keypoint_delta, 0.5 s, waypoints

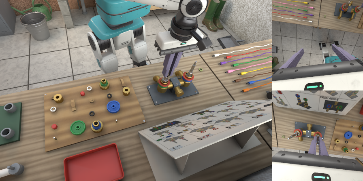R 141 442 383, 0 100 0, -95 0 -32, 10. L 321 251 745, 0 100 0, -82 0 -57, 128. Base. Camera 1429, 5 83 56, 100 -6 0

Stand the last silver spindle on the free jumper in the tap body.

R500515500491500497509500504 L500500500 B500500500
